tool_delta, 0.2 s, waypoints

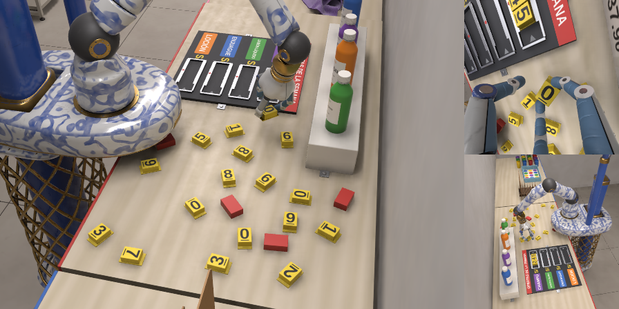R 91 869 1124, -19 92 35, 42 39 -82, 47, tips 0 -39 147, 25 12 149, -26 12 149. Base. Camera 945, 0 68 73, 100 0 0

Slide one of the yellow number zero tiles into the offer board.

R537449522500516539485i488499498m511499498
